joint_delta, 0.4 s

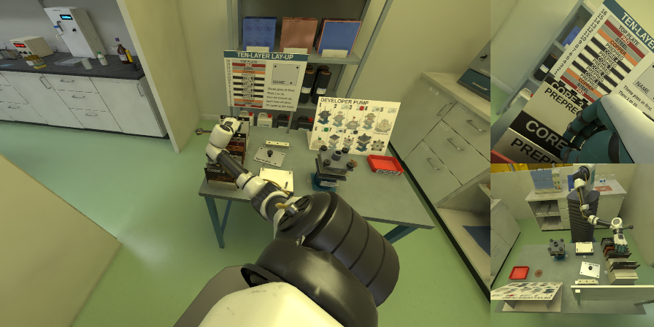R joints 25 28 71 -31 -60 65, 547 -587 182, 23 -42 -88, 42 -77 48, 4, tips 15 38 124, 21 58 125, 3 57 125, -12 59 122, -28 60 109. Torso joints 442. Base. Head -52 46. Camera 41 -68 706, 43 -55 -72, -78 -62 0

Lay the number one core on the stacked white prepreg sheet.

R499499496497503503496t500503501i500493499m500494500r500493500l501493500
